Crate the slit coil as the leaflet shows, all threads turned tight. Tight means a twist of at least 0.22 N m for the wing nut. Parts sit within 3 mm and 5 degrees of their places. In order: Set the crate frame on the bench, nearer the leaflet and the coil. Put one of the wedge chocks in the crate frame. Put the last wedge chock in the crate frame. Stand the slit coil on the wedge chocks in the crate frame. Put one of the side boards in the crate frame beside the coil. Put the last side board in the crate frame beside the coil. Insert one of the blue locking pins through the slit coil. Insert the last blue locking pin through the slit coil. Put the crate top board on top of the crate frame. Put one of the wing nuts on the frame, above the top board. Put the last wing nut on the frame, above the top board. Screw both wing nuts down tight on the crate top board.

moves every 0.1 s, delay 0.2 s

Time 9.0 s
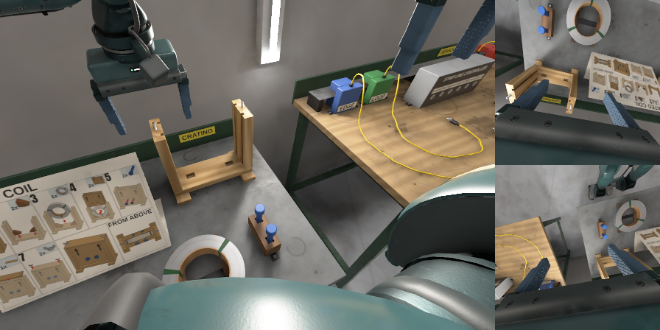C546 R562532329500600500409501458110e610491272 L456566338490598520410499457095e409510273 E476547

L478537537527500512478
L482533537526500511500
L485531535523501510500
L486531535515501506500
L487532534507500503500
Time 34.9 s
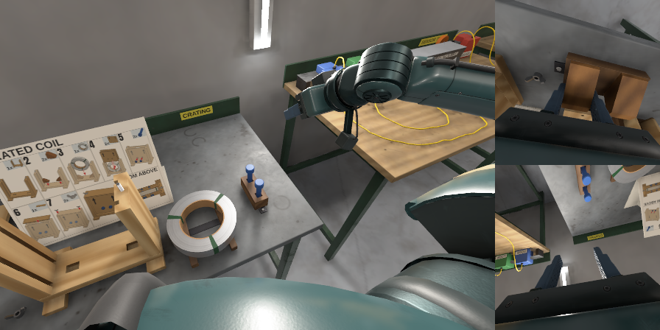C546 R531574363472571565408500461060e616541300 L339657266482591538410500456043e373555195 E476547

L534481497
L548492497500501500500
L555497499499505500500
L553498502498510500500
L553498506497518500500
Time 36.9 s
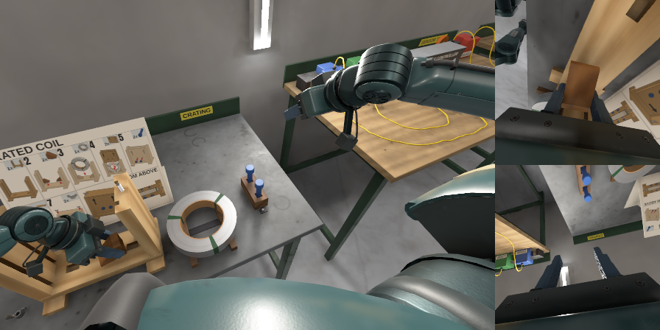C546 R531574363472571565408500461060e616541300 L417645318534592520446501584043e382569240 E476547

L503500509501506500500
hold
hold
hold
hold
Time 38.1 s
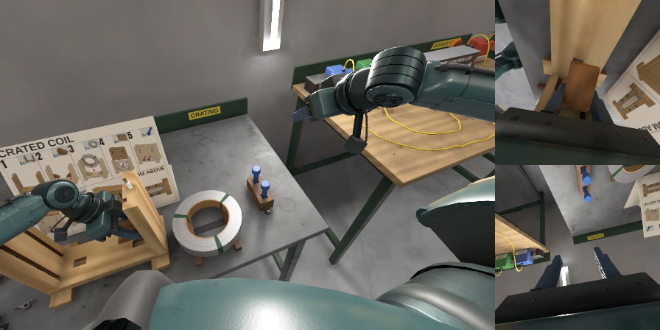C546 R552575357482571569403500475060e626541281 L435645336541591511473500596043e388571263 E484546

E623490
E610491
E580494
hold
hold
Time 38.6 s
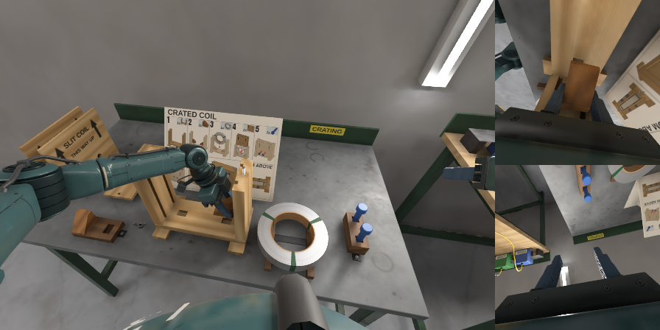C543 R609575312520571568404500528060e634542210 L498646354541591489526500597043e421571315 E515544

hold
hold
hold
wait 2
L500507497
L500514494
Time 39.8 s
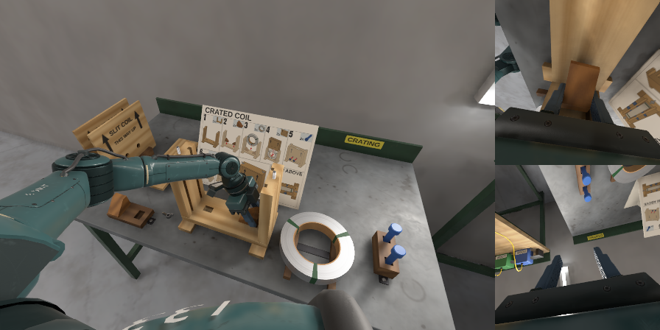C543 R615575305525571566406500535060e633542201 L507654351540591487533500594043e428575319 E519543

L500508500
hold
L500502500
hold
hold
L500502500500500500519
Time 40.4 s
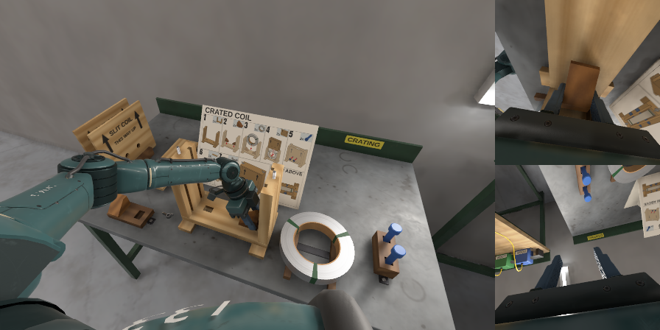C543 R615575305525571566406500535060e633542201 L507656352539591487533499594043e429576319 E519543

hold
hold
hold
hold
hold
hold
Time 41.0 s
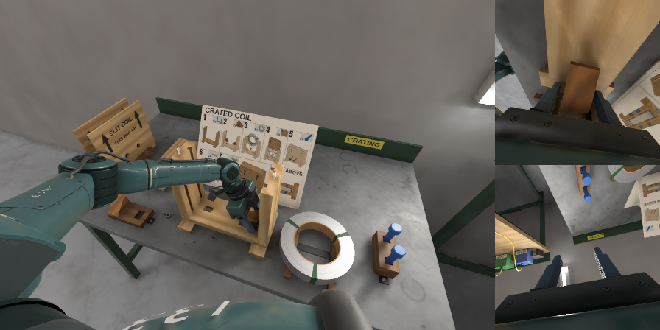C543 R615575305525571566406500535060e633542201 L507657351540591487533499594062e429576319 E519543

hold
L496489501
L491478503
L488471505
L487471502
L484474494500494500500
L479480482499488500500
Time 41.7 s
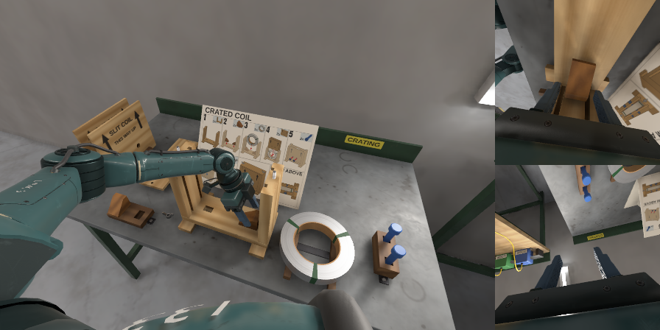C543 R615575305525571566406500535060e633542201 L502646353540591487533499594062e422571319 E519543

L473489471500480500500
L468497465500474501500
L461500467499471500500
L454500475499470499500
L449500486500471499500
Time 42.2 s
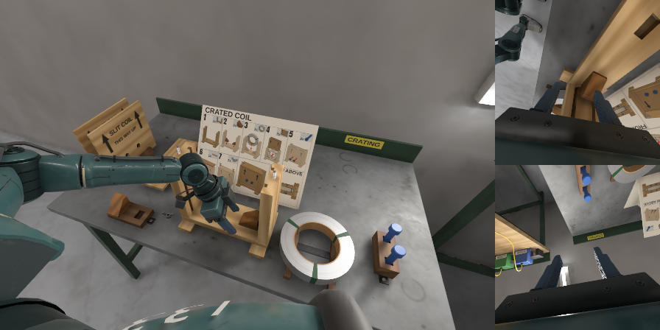C543 R615575305524571566406500535060e633542201 L487641339541591503495499600062e400564308 E519543

L446500494500473500500
L444500500499474500500
L444500504499474500503
L444501506500475500500
L443501507500475500500
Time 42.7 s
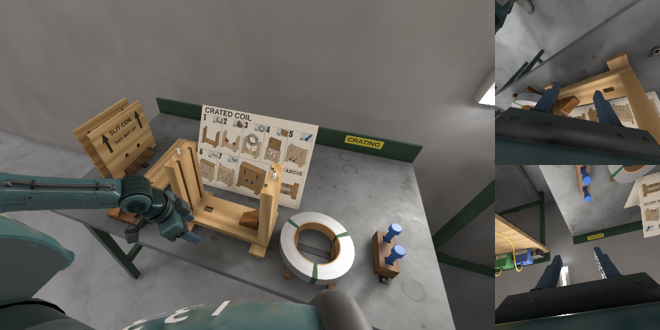C543 R615575305524571566406500535060e633542201 L458640335536591522447500585065e381553291 E519543

L443501508500475500500
L443501510500475500500
L444502513500475500500
L444503516500476501500
L448505519499480501500
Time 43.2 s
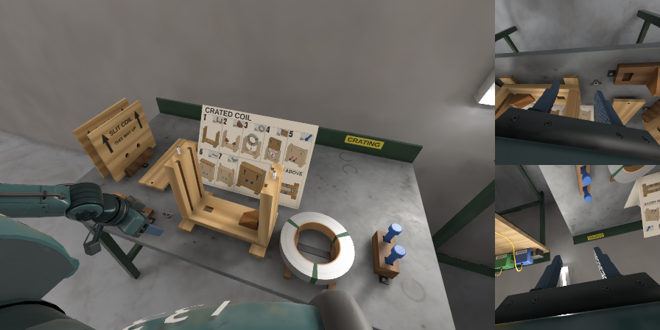C543 R615575305525571566406500535060e633542201 L424641341521590537413500549065e375541280 E519543

L451506523499485500500
L454507528500492500500
L457508532
L460508535
L464508534
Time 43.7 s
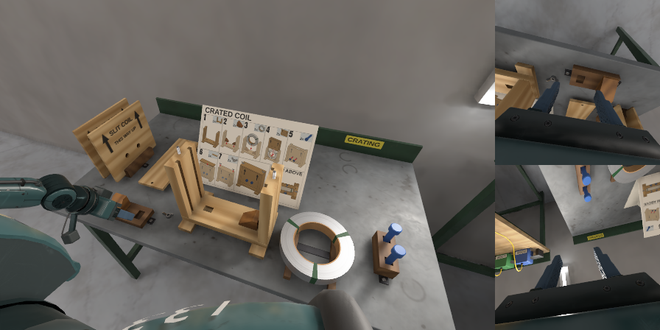C543 R615575305525571566406500535060e633542201 L401644353513591540405500532065e375542280 E519543

L472506528
L480505520500500499500
L490502510
L497501503
hold
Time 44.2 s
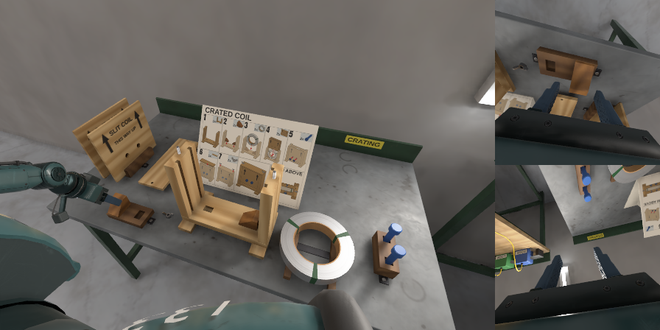C543 R615575304525571566406500535060e633542201 L387647366514591540405501532065e378549286 E519543

L500500500
hold
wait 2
L501507504
L501515509501500501500
L503521513
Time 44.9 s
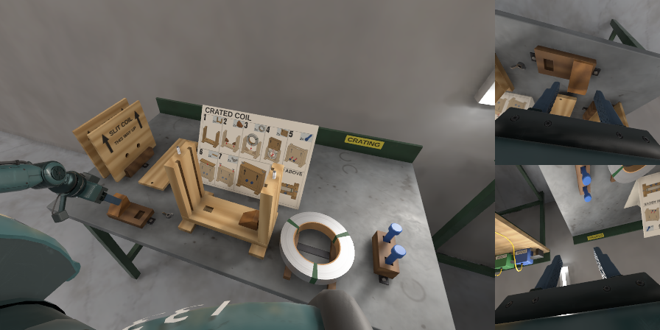C543 R615575305525571566406500535060e633542201 L387647366514591540405501532065e379550286 E519543

L502522514
L502519511
L502515508
L502513506
L502511505
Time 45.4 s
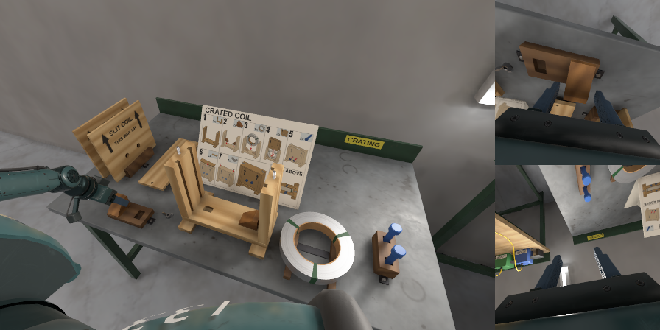C543 R615575305525571566406500535060e633542201 L388658372513591540405500532065e384560292 E519543

L501507504
hold
hold
hold
L500500500500501500460
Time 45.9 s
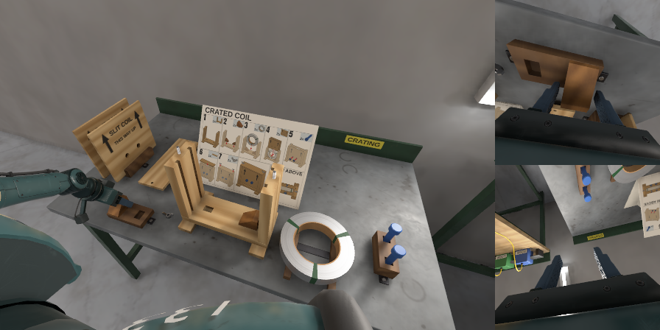C543 R615575305525571566406500535060e633542201 L389662374513591540405500531065e387564294 E519543

L500500500500501500460
L500500500500500500460
L500500500500500500460
L500500500500500500460
L500500500500500500490
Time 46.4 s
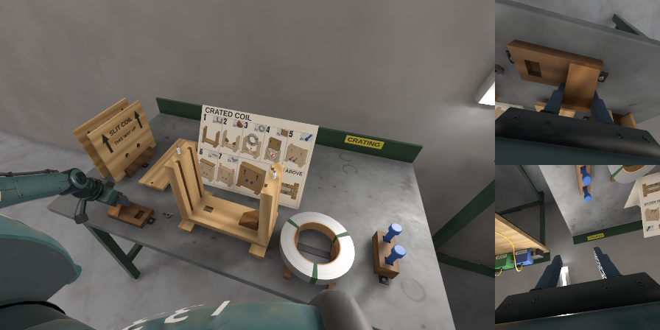C543 R615575305525571566406500535060e633542201 L389662374513591540405500532043e387564294 E519543

L500500500500500500490
L500500500500500500490
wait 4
L500490499
L500480498500499500500
L498472494500497500500
L499470487500494500500
L498475476500488500500
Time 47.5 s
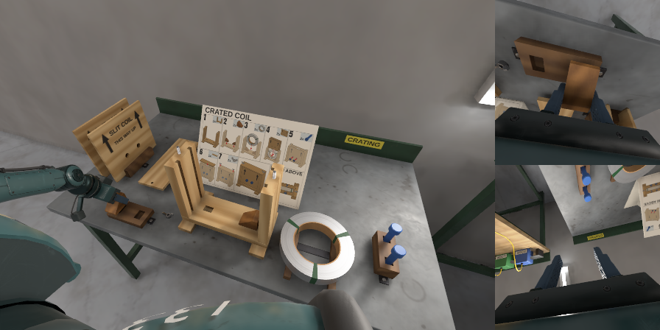C543 R615575305525571566406500535060e633542201 L389654373512591541405499530043e383558291 E519543

L499484467500483500500
L502488464499482500500
L508489468499482500500
L512488473500482500500
L517487475500481500500
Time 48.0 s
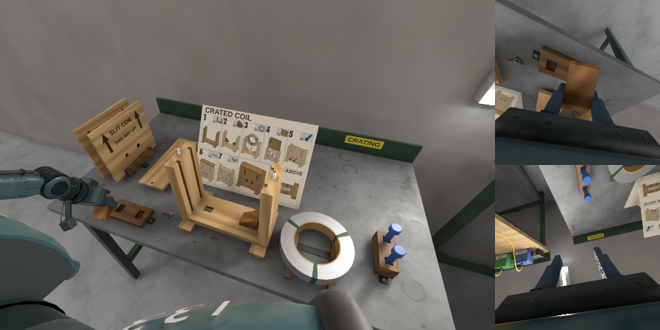C543 R615575305525571566406500535060e633542201 L390645357501591542400499504043e376543281 E519543

L527484475500478500500
L538481477501476500500
L544479480501476500500
L546480484501478500500
L547482486500479500500
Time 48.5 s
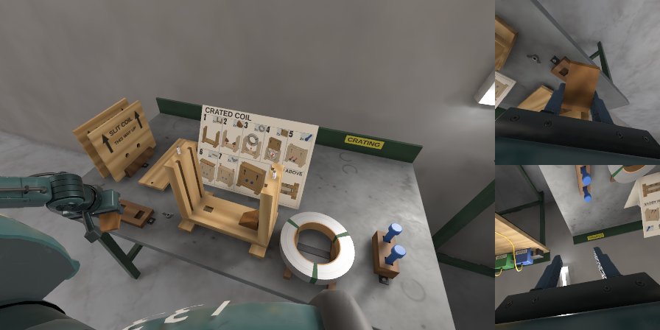C543 R615575305525571566406500535060e633542201 L406636345485590540406500465043e375539279 E519543

L548482487500479500500
L548483488500478500500
L548484489500478500500e525529536
L549485492500477500500e533530541
L549488497500475501500e540532542
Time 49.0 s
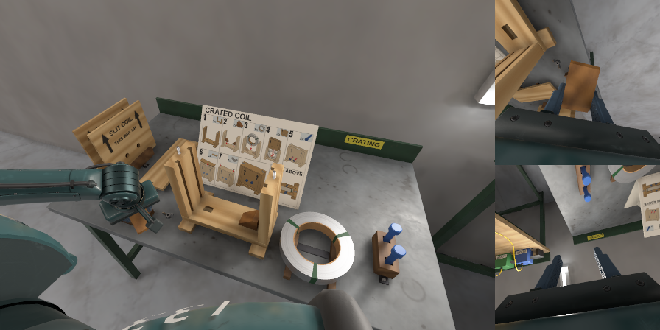C543 R615575305525571566406500535060e633542201 L432627338471591531427501431043e383553292 E519543

L546496503500474501500e546532539
L541505511500476500500
L532515522500482500500
L525523531501489500500
L518529538
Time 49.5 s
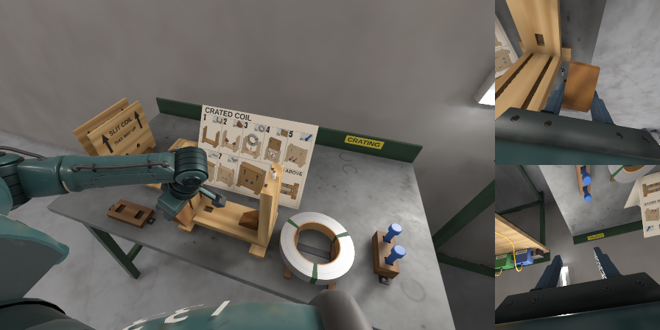C543 R615576305525571566406500535060e633542201 L455627342461591516462500407043e405568311 E519543

L512532541
L508533542500501499500
L505531538e525507508
L503524530
L501516521
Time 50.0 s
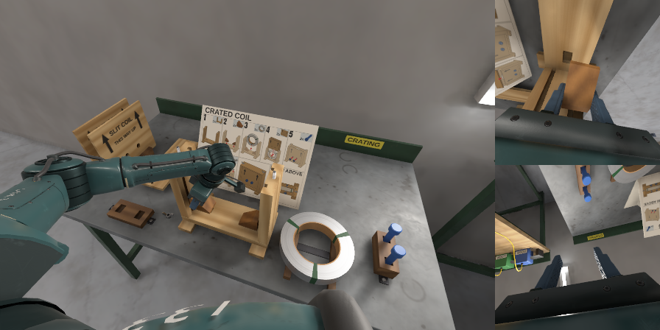C543 R615575304525571566406500535060e633542201 L462643362460591514467500406043e421575317 E519543

hold
L499502503
hold
hold
hold
hold
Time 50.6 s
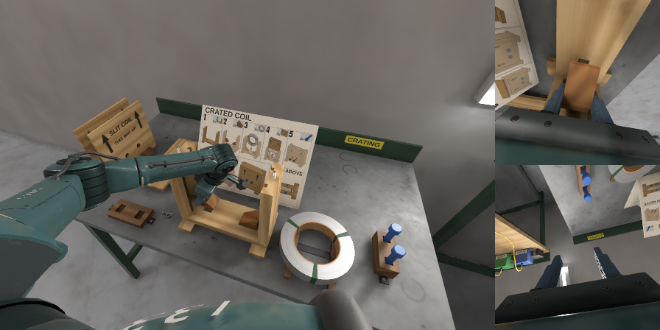C543 R615575305525571566406500535060e633542201 L462647367461591515466500406043e425576318 E519543

hold
L500507500
L500515499500499499500
L500517499
L500515499
L500511499
L500509500
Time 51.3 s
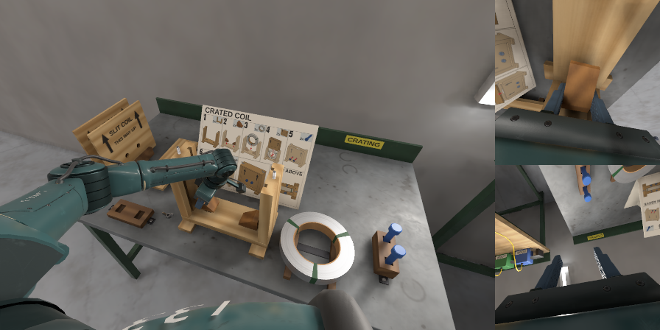C543 R615575304525571566406500535060e633542201 L462653367461591514467501406043e427578317 E519543

L500508500
L500508500
hold
hold
hold
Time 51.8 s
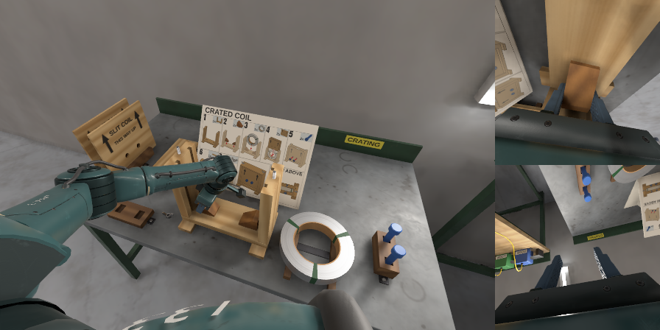C543 R615575305525571566406500535060e633542201 L462657367461591515467501406043e428580316 E519543

L500502500500500500519
hold
hold
hold
hold
hold
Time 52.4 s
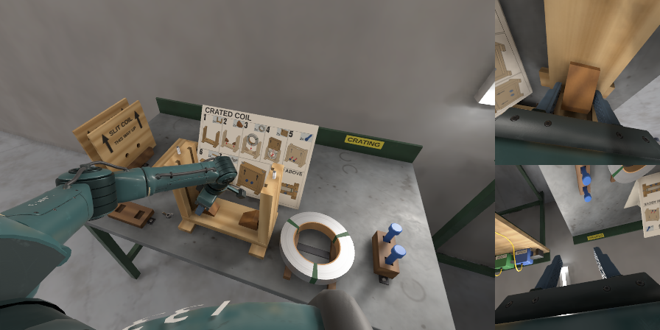C543 R615575304525571566406500535060e633542201 L462657367461591515467501406062e428580316 E519543

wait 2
L504489498
L509478497
L512472496e498489506
L512470494499501500500e497488506
L506467488498506500500e488487503
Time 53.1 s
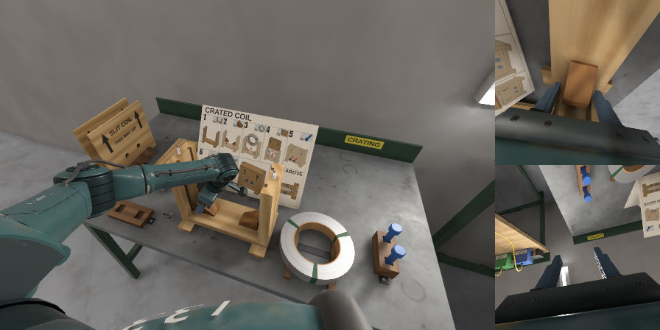C543 R615575305525571566406500535060e633542201 L465651366461591515467501406062e427578317 E519543

L499465480497511500500e477486499
L489464472496518501500e466483495
L482465466495524501500e460480491
L479463466494527501500
L480460470493528502503
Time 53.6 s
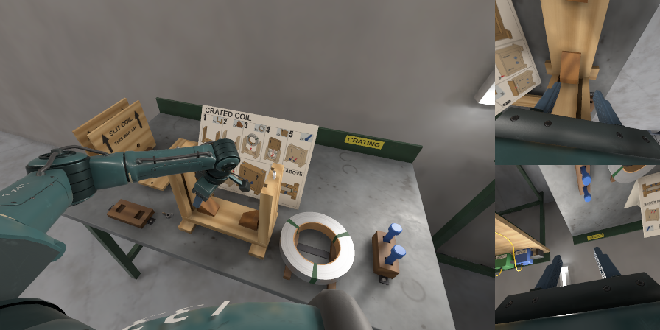C543 R615575305524571566406500535060e633542201 L464633356464592519448497415062e413569316 E519543

L482455481492529502500
L486450493492530502500
L491450508493530501500
L496452521493529501500
L501457532493528501500
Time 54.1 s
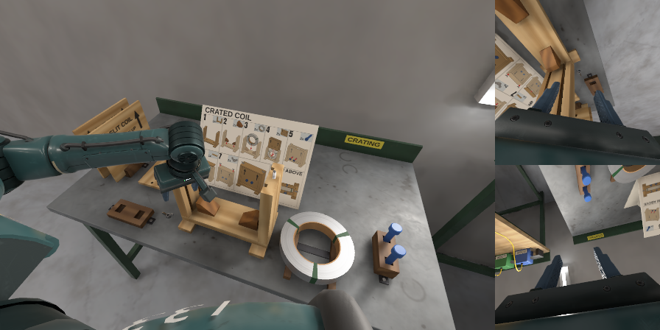C543 R615575305525571566406500535060e633542201 L456609346474593525412487455065e397555310 E519543

L505463538493527502500
L507469537495524501500e512486512
L506474532496520501500
L504481525497515501500
L503488517498510501500
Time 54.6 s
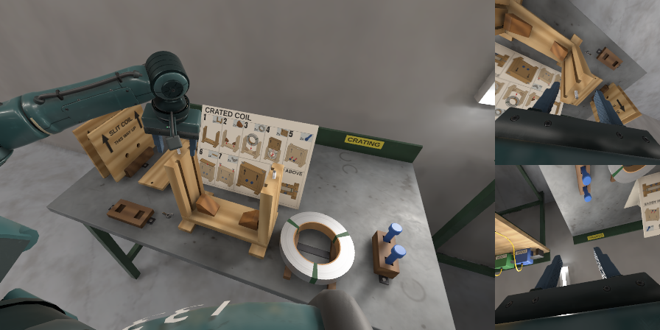C543 R615576305525571566406500535060e633542201 L457587365485596524402483506065e401547314 E519543

L501494509499505500500
L501498503500502500500
L500500500
hold
hold
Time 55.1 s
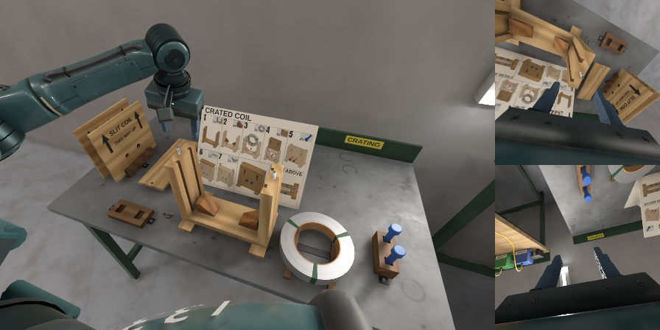C543 R615576305525571566406500535060e633542201 L458584370487596523403483516065e404546316 E519543

B500498498
B501493495
B501488491
B501483487
B501479483
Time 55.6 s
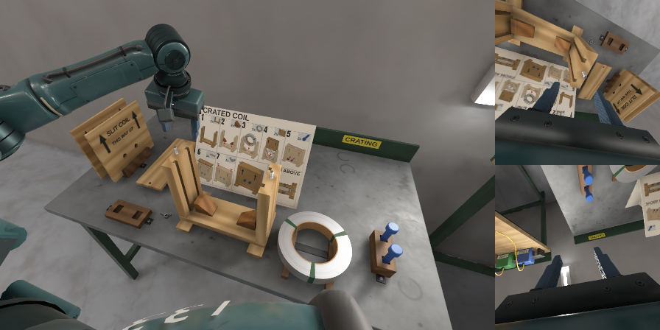C543 R615576304525571566406500535060e633542201 L458584369487596524403483515065e404546316 E519543

B501475480
B501472477
B501469474
B501466472
B501464471
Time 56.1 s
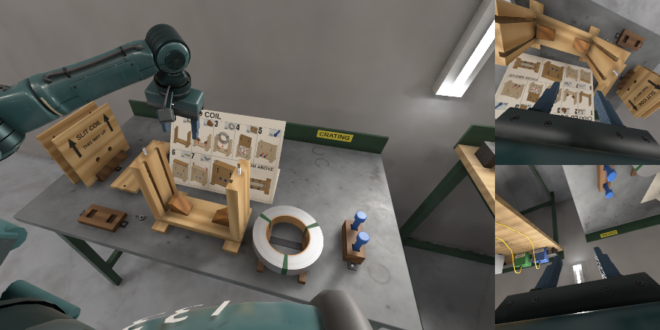C543 R615576304525571566406500535060e633542201 L458584369487596524403483515065e404546316 E519543

B501463470
B501463469
B501462469
B501463470
B501464471
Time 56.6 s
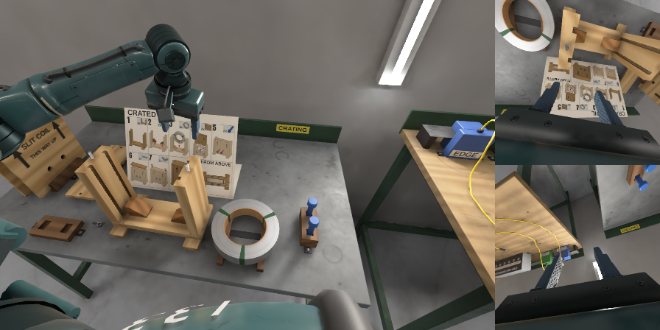C543 R615576304525571566406500535060e633542201 L458584369486596524403483515065e403546316 E519543

B501466472
B501468473
B501471476
B502474479
B501478482
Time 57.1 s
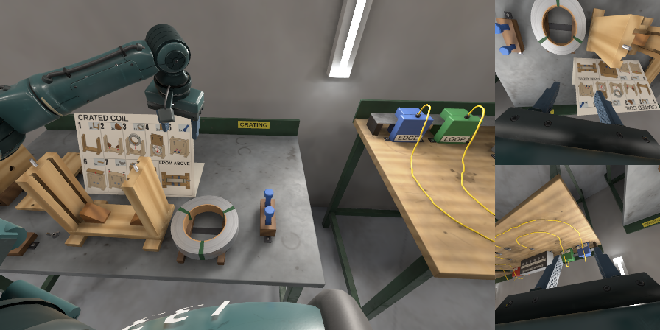C543 R615576305524571566406500535060e632542201 L458584369486596524403482515065e403546316 E519543

B501482486
B501487489
B501492493
hold
hold
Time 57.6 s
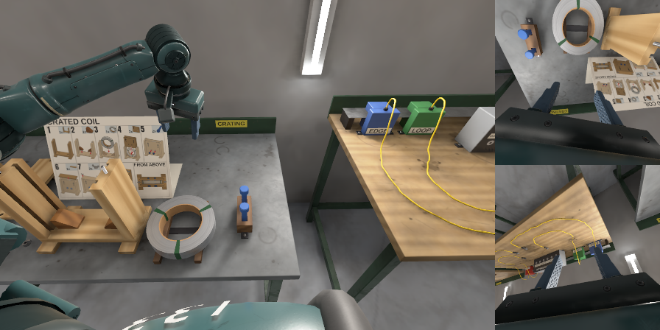C543 R614576305524571566406500535060e632542201 L458584369486596524403482515065e403546316 E519543

hold
hold
hold
L499505500499504500500
L497511500498508500500
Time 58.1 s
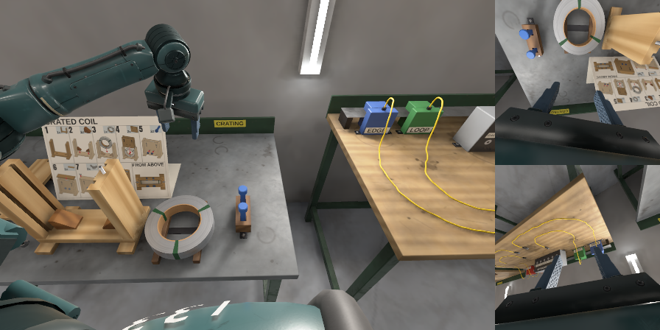C543 R615576305525571566406500535060e633542201 L458584370487596524403483516065e403546316 E519543

L496517501497512500500
L496522501496516501500
L494528501495520501500
L492532501495524501500
L492535501494526500500
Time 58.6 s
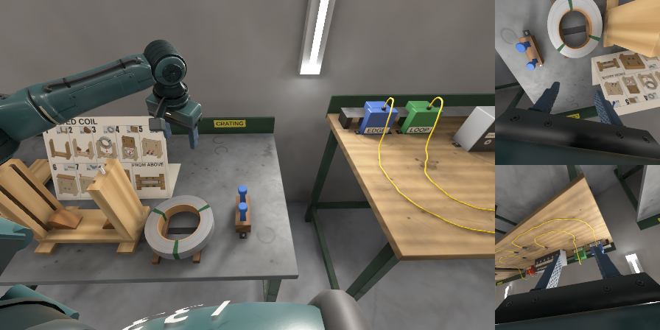C543 R615576305524571566406500535060e633542201 L456594370491597521410483540065e401549314 E519543

L492537501494527500500
L492537502494528501500
L492537502494528501500
L492536501494528501500
L491536501494527501500
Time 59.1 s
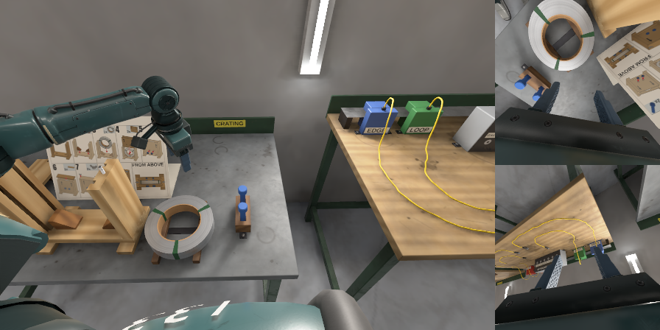C543 R615576305525571566406500535060e633542201 L451614371498599512441489580065e399554311 E519543

L491535501494526500500
L492533501495525500500e506506503
L493528500496522501500
L494522501497517501500
L496516500497512500500
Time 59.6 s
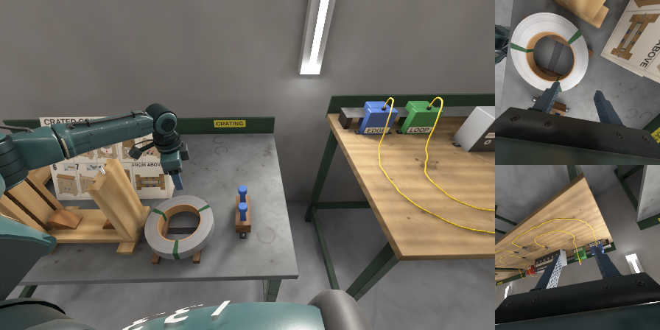C543 R615576305525571566406500535060e633542201 L447632371500600503483497599065e402559312 E519543

L497511500498509500500
L498505500
hold
hold
L500500500
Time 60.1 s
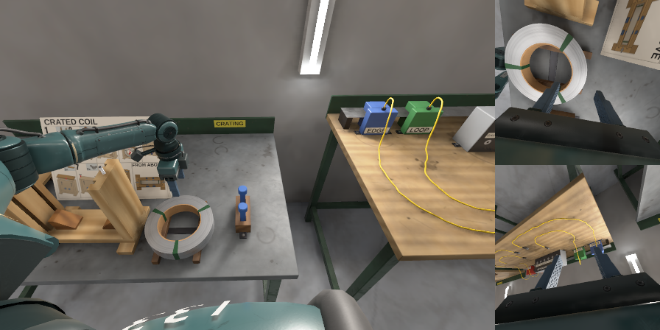C543 R615576305525571566406500535060e633542201 L445637371500600500497500600065e403561312 E519543

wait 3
L501511501
L502523502
L502532502500500499500
L502534503501500499500
L502531502
